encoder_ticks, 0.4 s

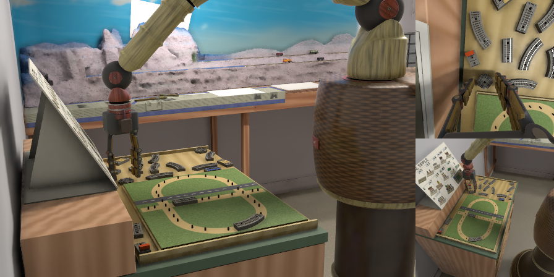R joints -1 57 24 55 0 44 -116, 769 8 44, 0 0 -100, -89 -45 0, 55. Torso joints 410. Base. Camera 595 1295 468, -5 -97 -25, -100 6 -3
2041,2699,2322,2670,2048,2547,728,55,410,0,0,2048

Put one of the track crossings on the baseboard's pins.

2040,2705,2322,2666,2047,2544,730,55,410,0,0,2048
